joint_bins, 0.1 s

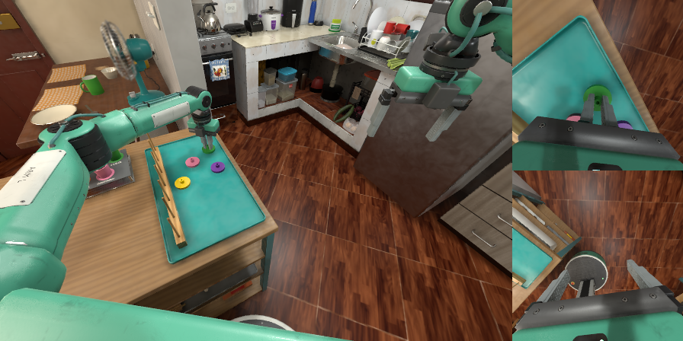R joints 115 51 -92 108 -70 101 -121, 522 -248 324, 0 0 -100, 0 -100 0, 110. L joints 82 31 -89 57 86 -83 19, 761 294 35, 0 0 -100, -13 -99 0, 13. Torso joints 564. Base. Camera 136 10 575, 68 9 -72, 13 -99 0

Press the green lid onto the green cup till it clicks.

128 128 128 128 128 128 128 255 134 131 127 132 131 123 129 1 129 128 128 128
